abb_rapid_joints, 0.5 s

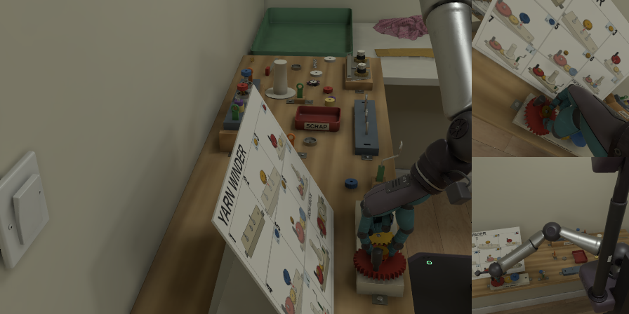R joints -60 80 40 52 94 -71 -65, 316 614 50, 1 0 -100, 100 -4 1, 5, tips 15 35 123, 15 65 125, 7 45 62, -10 43 56, -22 42 51. Torso joints 810. Base. Camera 407 1445 673, 15 -86 -48, -99 -15 -3
MoveAbsJ [-60.2,80.5,39.8,52.4,93.6,-71.1,-64.7], vmax, fine, tool0;
g_MoveTo 5.3;
Set_thumb [14.9,34.7,123.3];
Set_index [15.0,64.7,124.8];
Set_middle [6.5,45.3,62.5];
Set_ring [-9.8,43.1,56.0];
Set_little [-21.9,42.2,50.9];
Set_torso [809.6];
Set_base [0.0,0.0,0.0];

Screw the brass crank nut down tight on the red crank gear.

MoveAbsJ [-60.1,80.5,39.9,52.3,93.7,-71.1,-64.7], vmax, fine, tool0;
g_MoveTo 9.7;
Set_thumb [14.9,31.5,123.4];
Set_index [15.1,67.8,124.6];
Set_middle [6.5,45.0,62.8];
Set_ring [-9.9,43.3,56.0];
Set_little [-21.4,41.8,51.2];
